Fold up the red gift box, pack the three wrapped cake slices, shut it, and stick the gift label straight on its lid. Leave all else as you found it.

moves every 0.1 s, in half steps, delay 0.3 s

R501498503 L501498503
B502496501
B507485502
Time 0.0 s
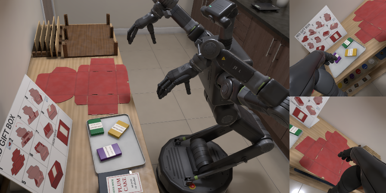C540 R507645522500600500401500488096t515488623i521606624m504606625r487607622l472604602e533619601 L541655441500600500599500513096t515512623i521394624m504394625r487393622l472396602e621625392

B513470504
B518458505
B522450506
B523448506
B522451506
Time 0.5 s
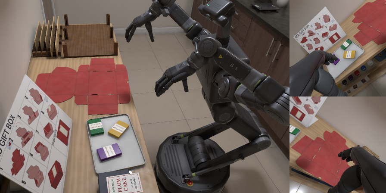C540 R504644528500600501401500487096t515488623i521606624m504606625r487607622l472604602e529619607 L538655448500600501599500513096t515512623i521394624m504394625r487393622l472396602e619625398

B518461505
B512473503
B505488501
hold
hold
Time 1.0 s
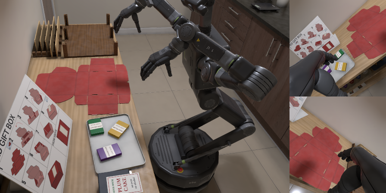C540 R488645551500600500401500485096t515488623i521606624m504606625r487607622l472604602e513619628 L523655471500600500599500515096t515512623i521394624m504394625r487393622l472396602e607625421

hold
hold
hold
hold
hold
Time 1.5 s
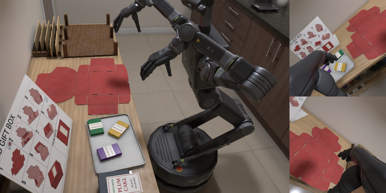C540 R488644550500600500401500485096t515488623i521606624m504606625r487607622l472604602e511619631 L524655471500600500599500515096t515512623i521394624m504394625r487393622l472396602e606625424

hold
Lt504498501i500498499
Lt531479502i501490496m500493499r500498499
Lt555449491i503474485m500482496r499488496l498496498
Lt556421471i505466477m500468489r497480491l494491493
